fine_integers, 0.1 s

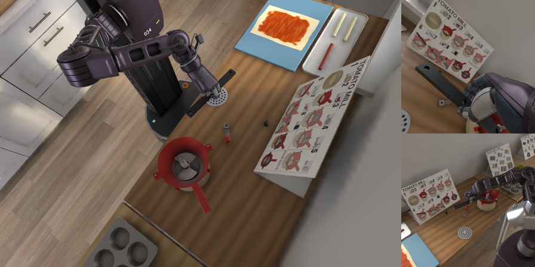R 513 -118 217, 1 -1 -100, 99 -12 1, 19, tips 14 22 104, 21 54 106, 5 54 105, -8 35 47, -18 35 43. Base. Camera 823 -411 883, -34 21 -92, 78 61 -14
51311,-11810,21691,23328,20776,20,1920,1358,2239,10446,2085,5401,10555,540,5437,10521,-850,3534,4692,-1840,3532,4278,0,0,0

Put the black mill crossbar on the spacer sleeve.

51633,-12082,21512,23353,20800,26,449,1554,3759,10037,1919,4512,10286,499,4851,10222,-857,3547,4664,-1794,3491,4279,3683,-2439,-973
